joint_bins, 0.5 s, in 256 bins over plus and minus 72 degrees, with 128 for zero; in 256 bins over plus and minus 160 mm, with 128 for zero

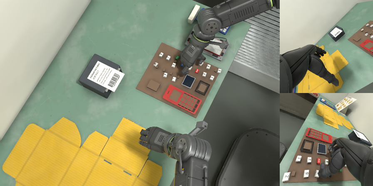R joints 79 46 -97 89 112 -49 -33, 516 -133 842, -20 5 -98, 40 92 -3, 30, tips 13 10 91, 13 69 92, 5 36 62, -8 34 56, -18 33 50. L joints 120 54 -115 127 67 -69 78, 484 176 1011, 0 0 -100, -100 0 0, 81, tips 13 10 103, 18 -89 104, 3 -90 105, -11 -90 102, -24 -88 86. Torso joints 681. Camera 378 309 2010, 22 -22 -95, -88 -47 -9

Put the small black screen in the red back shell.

124 108 133 102 143 105 92 96 128 128 128 128 128 128 128 128 128 128 128 128 128 128 128 128 128 128 128 128 128 128 255 128 128 128 128 128 128 128 128 128 128 128 128 128 128 128 128
